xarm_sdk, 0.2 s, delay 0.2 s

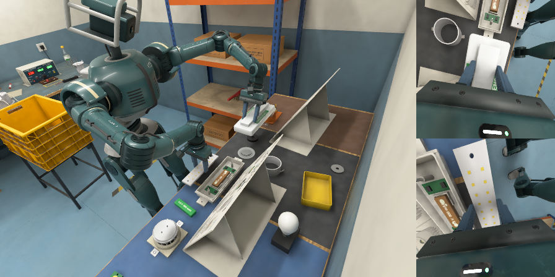R 350 -29 43, 0 1 -100, -99 17 0, 47. L 491 214 178, -6 -35 -94, -99 16 0, 43. Base. Camera 772 -632 754, -41 68 -61, 89 45 -10
right.set_servo_cartesian([349.7, -29.3, 43.3, 179.8, 0.3, -99.6])
right.set_gripper_position(364)
left.set_servo_cartesian([490.6, 213.6, 178.4, -179.9, -20.6, -99.5])
left.set_gripper_position(335)
base.move(0.0, 0.0, 0.0)

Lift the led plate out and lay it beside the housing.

right.set_servo_cartesian([350.0, -29.2, 14.8, 179.9, 0.4, -99.6])
right.set_gripper_position(287)
left.set_servo_cartesian([490.4, 213.6, 178.9, -179.9, -20.5, -99.5])
left.set_gripper_position(259)
base.move(0.0, 0.2, 0.0)
